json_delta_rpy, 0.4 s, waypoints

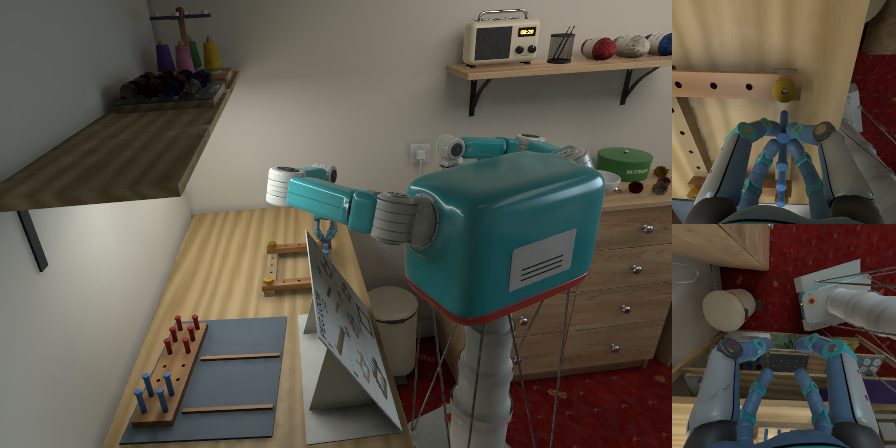R 367 -136 147, -2 1 -100, -50 87 2, 40, tips 0 -27 123, 27 0 123, 0 26 123, -26 0 123. L 529 228 82, -1 4 -100, 40 -91 -4, 15, tips 0 13 123, 14 0 123, 0 -15 123, -14 0 122. Base. Camera -718 775 792, 81 -38 -44, -45 -89 -5

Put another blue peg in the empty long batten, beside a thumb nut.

{"right": {"position": {"x": -0.3, "y": -0.1, "z": 0.1}, "grip": 0.32, "thumb": {"thumb_x": 0.0, "thumb_y": -0.1, "thumb_z": 0.0}, "index": {"index_x": 0.1, "index_y": 0.0, "index_z": 0.0}, "middle": {"middle_x": 0.0, "middle_y": -0.1, "middle_z": 0.0}, "ring": {"ring_x": -0.4, "ring_y": 0.0, "ring_z": 0.2}}, "left": {"position": {"x": -16.9, "y": 28.3, "z": 47.2}, "grip": 0.22, "thumb": {"thumb_x": 0.0, "thumb_y": 6.7, "thumb_z": 0.2}, "index": {"index_x": 6.4, "index_y": 0.0, "index_z": 0.3}, "middle": {"middle_x": 0.0, "middle_y": -6.0, "middle_z": 0.3}, "ring": {"ring_x": -6.4, "ring_y": 0.0, "ring_z": 0.3}}}
